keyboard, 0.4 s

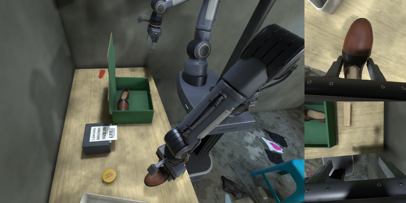R 36 431 899, -9 100 -2, -22 0 98, 110. L 125 619 233, 1 100 0, -54 0 84, 56. Base. Camera 1515, 8 71 70, 99 -11 0

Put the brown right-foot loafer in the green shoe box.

R> w1 L> a24 r56 w68 k1 q14 l1 x9
